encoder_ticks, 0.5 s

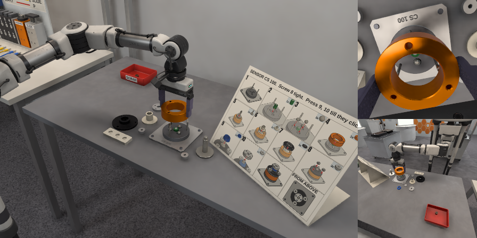R joints 2 100 90 80 -100 -92 -83, 674 -399 115, 0 1 -100, -1 100 1, 99. Torso joints 661. Base. Camera -76 -909 693, 69 46 -57, 55 -83 0
2070,3184,3074,2964,911,1003,1099,99,661,0,0,2048

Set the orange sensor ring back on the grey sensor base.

2076,3177,3077,2962,919,1009,1097,89,662,0,0,2048
